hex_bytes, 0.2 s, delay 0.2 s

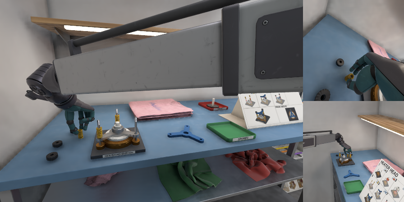R -268 253 494, 0 100 0, 21 0 98, 22, tips 15 29 122, 24 66 123, 6 66 123, -8 32 78, -18 32 70. Base. Camera 291, 1 26 96, 100 -2 0

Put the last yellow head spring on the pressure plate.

7FE7FF80B800800800E657F48218008007DA7F48007E0800800800800800800800800800800
